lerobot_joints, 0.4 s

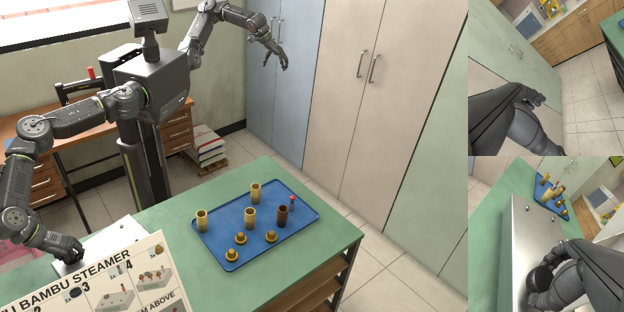R joints 77 113 -100 64 143 -73 -97, 205 -678 92, -1 0 -100, 83 55 -1, 36, tips 12 12 104, 20 61 105, 6 61 106, -8 34 55, -18 33 50. L joints 26 118 -15 122 102 -54 27, 413 389 296, 0 0 -100, -100 0 0, 81, tips 13 10 103, 18 -89 104, 3 -90 105, -11 -90 102, -24 -88 86. Torso joints 735. Base. Camera 915 -991 929, -36 70 -62, 89 45 -2
{"right_j1.pos": 77.0, "right_j2.pos": 112.8, "right_j3.pos": -100.3, "right_j4.pos": 64.0, "right_j5.pos": 143.3, "right_j6.pos": -73.1, "right_j7.pos": -96.8, "right_grip.pos": 45, "right_thumb_x.pos": 12.4, "right_thumb_y.pos": 12.1, "right_thumb_z.pos": 104.4, "right_index_x.pos": 19.9, "right_index_y.pos": 60.6, "right_index_z.pos": 105.3, "right_middle_x.pos": 5.6, "right_middle_y.pos": 60.8, "right_middle_z.pos": 105.5, "right_ring_x.pos": -8.0, "right_ring_y.pos": 34.1, "right_ring_z.pos": 55.3, "right_little_x.pos": -18.0, "right_little_y.pos": 33.1, "right_little_z.pos": 49.7, "left_j1.pos": 26.4, "left_j2.pos": 117.6, "left_j3.pos": -15.4, "left_j4.pos": 122.1, "left_j5.pos": 102.1, "left_j6.pos": -54.0, "left_j7.pos": 27.0, "left_grip.pos": 100, "left_thumb_x.pos": 12.6, "left_thumb_y.pos": 10.4, "left_thumb_z.pos": 103.3, "left_index_x.pos": 17.7, "left_index_y.pos": -89.1, "left_index_z.pos": 104.2, "left_middle_x.pos": 3.3, "left_middle_y.pos": -89.6, "left_middle_z.pos": 105.2, "left_ring_x.pos": -10.6, "left_ring_y.pos": -90.1, "left_ring_z.pos": 102.1, "left_little_x.pos": -23.6, "left_little_y.pos": -87.9, "left_little_z.pos": 85.7, "t1.pos": 735.5, "forward.pos": 0.0, "left.pos": 0.0, "turn_left.pos": 0.0}

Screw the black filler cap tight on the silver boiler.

{"right_j1.pos": 57.3, "right_j2.pos": 126.1, "right_j3.pos": -96.0, "right_j4.pos": 92.3, "right_j5.pos": 141.6, "right_j6.pos": -26.9, "right_j7.pos": -47.4, "right_grip.pos": 21, "right_thumb_x.pos": 15.3, "right_thumb_y.pos": 44.3, "right_thumb_z.pos": 94.9, "right_index_x.pos": 18.3, "right_index_y.pos": 45.3, "right_index_z.pos": 101.3, "right_middle_x.pos": 4.7, "right_middle_y.pos": 45.5, "right_middle_z.pos": 99.3, "right_ring_x.pos": -8.0, "right_ring_y.pos": 34.1, "right_ring_z.pos": 52.3, "right_little_x.pos": -18.0, "right_little_y.pos": 33.1, "right_little_z.pos": 47.7, "left_j1.pos": 26.3, "left_j2.pos": 117.6, "left_j3.pos": -15.2, "left_j4.pos": 122.1, "left_j5.pos": 102.2, "left_j6.pos": -54.1, "left_j7.pos": 27.0, "left_grip.pos": 100, "left_thumb_x.pos": 12.6, "left_thumb_y.pos": 10.4, "left_thumb_z.pos": 103.3, "left_index_x.pos": 17.7, "left_index_y.pos": -89.1, "left_index_z.pos": 104.2, "left_middle_x.pos": 3.3, "left_middle_y.pos": -89.6, "left_middle_z.pos": 105.2, "left_ring_x.pos": -10.6, "left_ring_y.pos": -90.1, "left_ring_z.pos": 102.1, "left_little_x.pos": -23.6, "left_little_y.pos": -87.9, "left_little_z.pos": 85.7, "t1.pos": 734.9, "forward.pos": 0.1, "left.pos": 0.1, "turn_left.pos": 0.0}
